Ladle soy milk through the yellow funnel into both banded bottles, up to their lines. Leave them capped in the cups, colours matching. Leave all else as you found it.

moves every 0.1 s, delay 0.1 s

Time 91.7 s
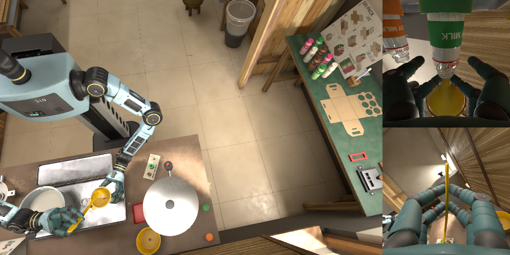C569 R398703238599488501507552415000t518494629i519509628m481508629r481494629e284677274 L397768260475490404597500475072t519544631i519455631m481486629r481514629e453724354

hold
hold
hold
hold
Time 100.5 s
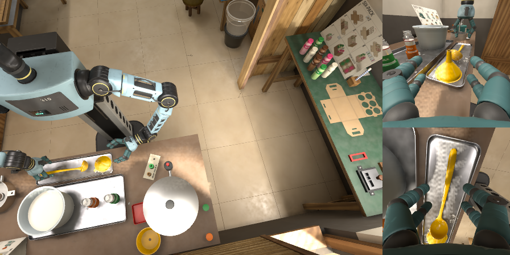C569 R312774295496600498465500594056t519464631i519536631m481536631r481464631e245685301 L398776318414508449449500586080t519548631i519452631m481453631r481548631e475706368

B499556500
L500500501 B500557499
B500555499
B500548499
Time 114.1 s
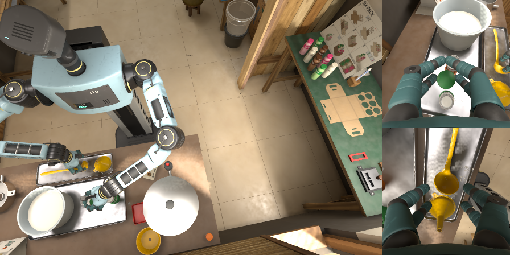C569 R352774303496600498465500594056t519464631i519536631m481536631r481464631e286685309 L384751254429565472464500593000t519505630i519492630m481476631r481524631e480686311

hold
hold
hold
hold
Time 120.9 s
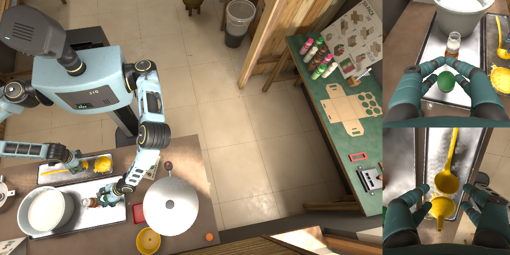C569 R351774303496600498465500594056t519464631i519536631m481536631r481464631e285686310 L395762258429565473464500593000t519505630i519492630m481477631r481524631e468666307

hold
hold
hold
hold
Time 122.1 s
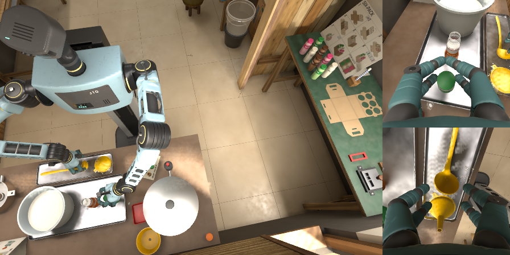C569 R352774303496600498465500594056t519464631i519536631m481536631r481464631e285686310 L395762258429565473464500593000t519505630i519492630m481477631r481524631e468666307

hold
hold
R503499499500496500500t500505500i500495500m500495500r500505500 Lt500501500i500501499m500503499r500496499
R505497497500490500500 Lt500514502i500488501m500496500r500504500
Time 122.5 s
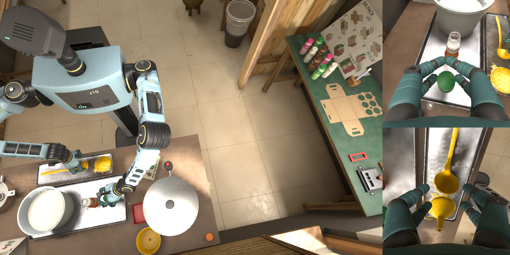C569 R352774303496600498465500594055t519464631i519536631m481536631r481465631e285686310 L395762258429565473464500593000t519505630i519492630m481477631r481524631e468666307

R510495492500477500500t500505500i500495500m500495500r500505500 Lt500525502i500473502m500486501r500513501
R515493487500465500500t500505500i500495500m500495500r500505500 Lt500530500i500469501m500483500r500517500
R520491481500453500500t500505500i500495500m500495500r500505500e518491479 Lt500523499
R524489478500446500500t500502500i500498500m500498500r500502500 Le502503500
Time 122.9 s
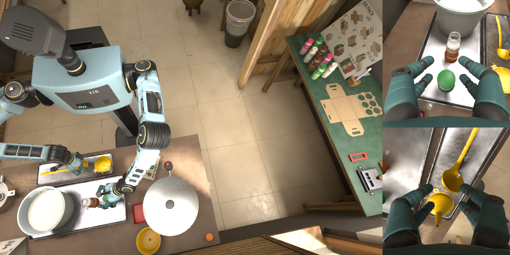C569 R355773300497600498440500580043t519471631i519530631m481530631r481470631e287685307 L395762258429565473464500593049t519532632i519467632m481464632r481536631e469666307

R525488477501442500500t500508498i500489498m500489498r500511498
R526487477501441500500t500501500i500499500m500499500r500501500 L501498501
R525487476501440500500t500506499i500491498m500491498r500509498 L500493501e505500501
R525487476500440499500t500498501i500502501m500502501r500497501 L501488502499499501500e509498502
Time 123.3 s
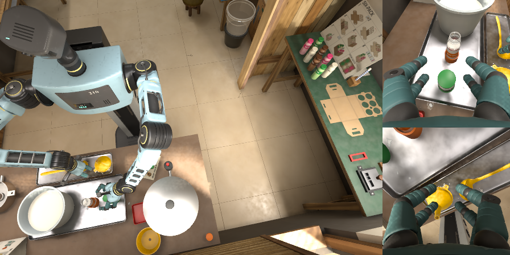C569 R363769292498600497403499526032t519476631i519524631m481524630r481476631e294681300 L395761258429565473464500593065t519541631i519460631m481459631r481541631e469667307

R526488476500440499500 L503482506498495503500e534509509
R525488477500442499500i500504501m500504501r500496501 L503480511497491506500
R521490482500452500500t500498500 L503484514496489508500
R517492487500464500500e516491490 L510493512495488508500e565597550
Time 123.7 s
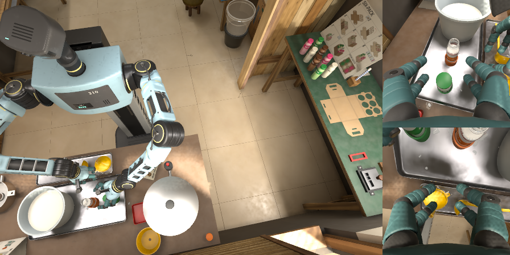C569 R371765283501600498409500459034t519475631i519525631m481525631r481475631e302677294 L394756260428561467459500591065t519541631i519460631m481459631r481541631e480670310

R512494491500473500500 L516501509495486507500e545594555
R509495492500477500500 L518507508494485507500e527579555
R508496492500478500500 L514508509494485507500
R508496491500478500500 L508511511494485508500
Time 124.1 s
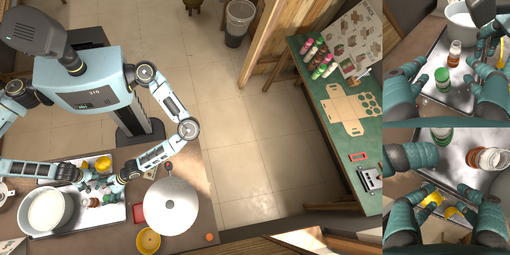C569 R376763280501600499427500431036t519474631i519526631m481526631r481474631e306675291 L398756263429553454446501584065t519541631i519459631m481459631r481541631e497700326

R510495491500476500500 L503515515492485510500e491567561
R511495490500475500500 L501519517491484511500e473577579
R511494490500473500500 L501523519490483511500e454579596
R512494489500471501500 L505528519490481510500e437568603
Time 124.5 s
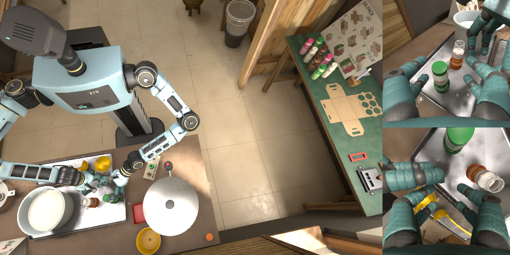C569 R379762276502600499449500414036t519474631i519526631m481526631r481474631e310674289 L399760267433541438433501574065t519541631i519459631m481459631r481541631e496721345

R515492485500462501500 L511538521487477512500e423550604
R520490481500452501500 L514545522484474513500
R524489477500445500500 L514542520485476511500
R526488476499442500500 L511531515488482508500
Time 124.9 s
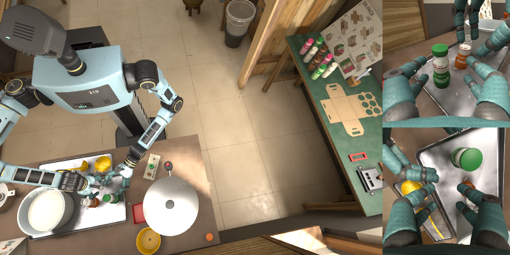C569 R384759271501600500493500400036t519474631i519526631m481526631r481474631e315673287 L403772273446522419417500556065t519541631i519459631m481459631r481541631e475740377

R526489476499441500500 L506516508
R525491477499442500500 L502506504496495502500
R521499481499450500500
R516506485499460500500
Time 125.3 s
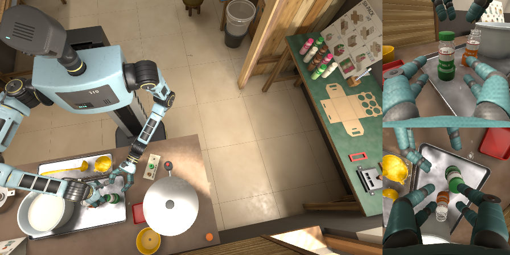C569 R393756262500600500557500418036t519474631i519526631m481526631r481474631e324673285 L405778275455513412411500545065t519541631i519459631m481459631r481541631e465741386

R510511491499474500500
R506511496499485500500
R502508499
hold
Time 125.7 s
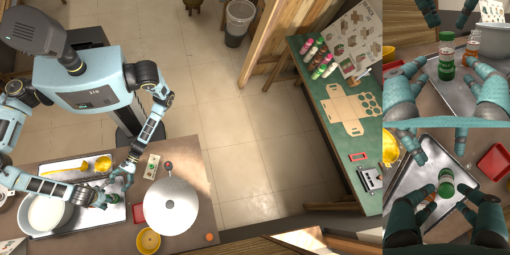C569 R397759259500600500579500438036t519474631i519526631m481526631r481474631e330676284 L405778275455513411411500545065t519541631i519459631m481459631r481541631e464741386

hold
R500500501500500500500
hold
hold
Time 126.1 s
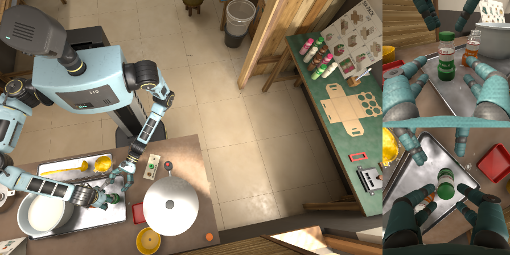C569 R397760259500600500579500439036t519474631i519526631m481526631r481474631e330676284 L405777275455512411411500545065t519541631i519459631m481459631r481541631e464741386

hold
hold
L499500500
hold
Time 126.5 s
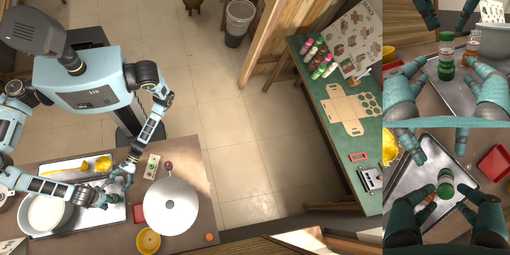C569 R397760259500600500579500439036t519474631i519526631m481526631r481474631e330676284 L405777275455512411411500545065t519541631i519459631m481459631r481541631e464741386

hold
hold
R500502501t500505500i500495500m500495500r500505500 L498500499t500495500i500505500m500505500r500494500
R500505502 L496500496500499501500e498501493
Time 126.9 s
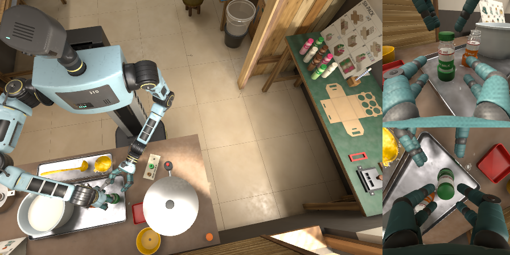C569 R397760259500600500579500439036t519474631i519526631m481526631r481474631e330676284 L405778275455512411411500545065t519541631i519459631m481459631r481541631e463741386

R500509503t500505500i500495500m500495500r500505500 L493501489t500495500m500505500e496502486
R501512503500499500500t500505500i500495500m500495500r500505500 L491502482t500495500i500505500m500505500r500495500e494503479
R501512502t500505500i500495500m500495500r500505500 L488503477t500495500i500505500m500505500r500495500e492504473
R501509502t500505500i500495500m500495500r500505500 L487503475t500495500i500505500m500505500r500495500e492503471
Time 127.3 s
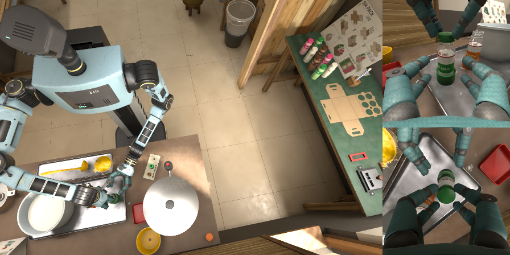C569 R397763260500600500580500439023t519481631i519520631m481520631r481481631e331678284 L402778271456512411410499544052t519534631i519465631m481465631r481534631e462742382

R500505501t500505500i500495500m500495500r500505500 L488502476t500495500i500505500m500505500r500495500e492502471
Rt500505500i500495500m500495500r500505500 L489502479t500495500i500505500m500505500r500495500e493501474
Rt500501500i500495500m500500499r500500499 L492501484t500495500i500505500m500505500r500495500e495500480
Rt500506497i500491496m500490496r500510496 L495501490t500495500i500505500m500505500r500495500e498500486
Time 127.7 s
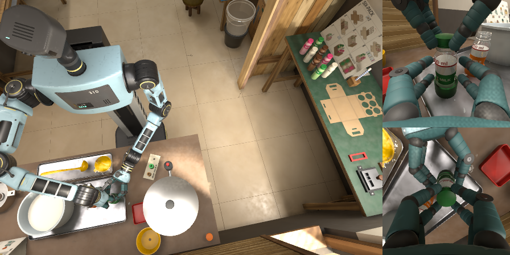C569 R397765260500600500580500440014t519485632i519515632m481516632r481484632e331679284 L398779263456512411410499544041t519528631i519471631m481470631r481529631e460743373

Rt500512494i500482491m500481491r500519491 Lt500495500i500505500m500505500r500495500
Rt500515493i500479489m500477489r500523489 Lt500500499i500501500m500501500r500495500
Rt500511496i500482492m500481492r500519492 Lt500495499i500507499m500506499r500495499
R500499502500503500500t499511496i500481491m500479491r500521491 Lt500489497i500517495m500516496r500485496
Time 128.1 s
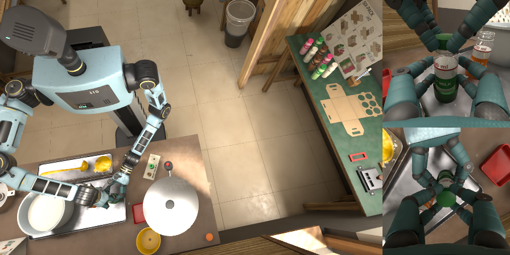C569 R397765259500600500580500440008t519488629i519513630m481514630r481486630e331679284 L398780261456512411410499544037t519526631i519473632m481473631r481526631e459743370

R500499502500515500500t499508497i500484493m500483493r500517493 Lt500482494i500526490m500526491r500476491
R500500501500530500500e501497500 Lt500482494i500527490m500526490r500474490
R500500501500548500500
R500500501500560500500t499510496i500483492m500482492r500518492 Lr500476491
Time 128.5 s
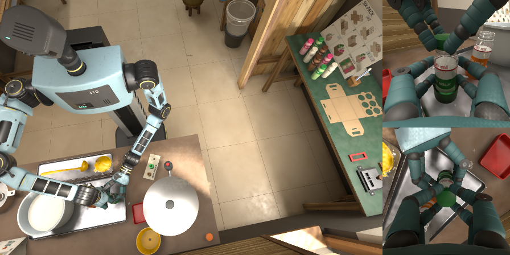C569 R397765260500600500566500424008t519488630i519513630m481514630r481486630e331679284 L398780261456512411410499544032t519524630i519475631m481475631r481524630e459743370

R500500501500567500500
R500500501500570500500t499511495i500481491m500479491r500521491
R500500502500571500500t499513494i500478489m500477489r500523489
R500500502500571500500i500477488m500476488r500524488e501498500
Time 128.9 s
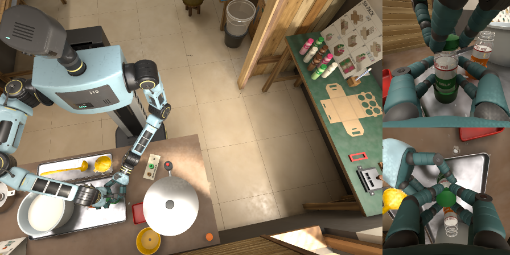C569 R397765259500600500495500400008t519489630i519513630m481514630r481486630e332679284 L398780261456512411410500544032t519524630i519475631m481475631r481524630e459743370

R500500502500571500500
R500500502500571500500
R500500501500571500500 L500500500500500500500
R500500501499571500500
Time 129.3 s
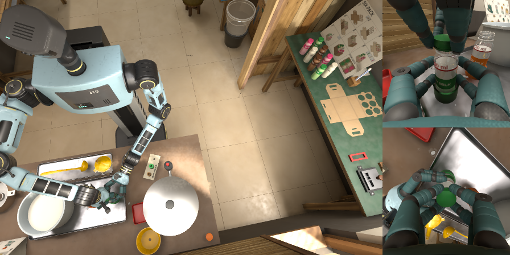C569 R397765260500600500423500436007t519489630i519512630m481514630r481486630e332678283 L398780261456512411410500544032t519524630i519475631m481475631r481524630e459743370

R500500502499571500500
R500500502500571500500
R500500502500571500500
R500500501500572500500e501498500
